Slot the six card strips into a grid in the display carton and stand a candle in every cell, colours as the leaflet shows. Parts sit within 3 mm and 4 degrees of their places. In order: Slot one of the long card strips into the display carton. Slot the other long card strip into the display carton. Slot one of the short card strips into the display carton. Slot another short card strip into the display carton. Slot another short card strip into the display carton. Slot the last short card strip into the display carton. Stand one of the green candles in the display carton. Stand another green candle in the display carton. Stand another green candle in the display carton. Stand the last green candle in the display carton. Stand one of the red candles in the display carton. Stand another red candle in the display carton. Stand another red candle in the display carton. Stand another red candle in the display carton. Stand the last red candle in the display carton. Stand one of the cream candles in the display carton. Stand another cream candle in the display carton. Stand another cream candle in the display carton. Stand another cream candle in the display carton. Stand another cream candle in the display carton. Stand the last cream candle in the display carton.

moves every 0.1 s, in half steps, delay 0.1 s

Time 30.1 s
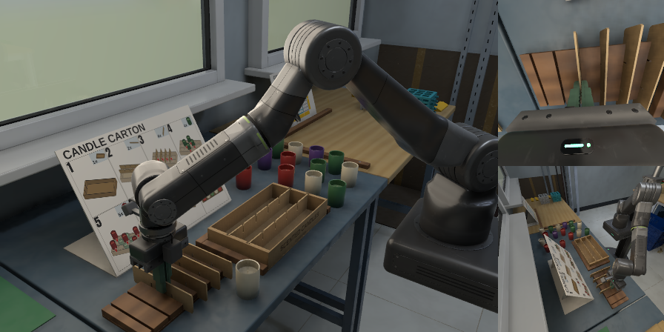C524 R453648432500600500558500582003e526532439

R504494501
R504482501
R502464500
R502434500
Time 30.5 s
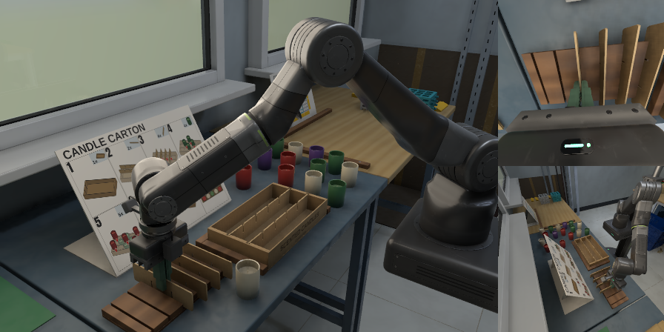C524 R453646432500600500558500582002e526531439

R507412505
R527420528
R549442550
R564470566
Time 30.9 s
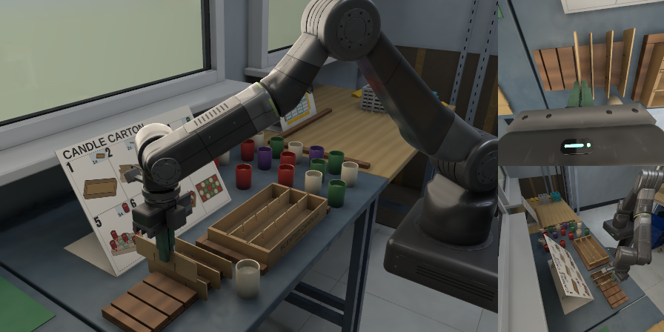C524 R458629438499600500558500582002e535518445

R573492574
R574502578
R576502578
R576502578
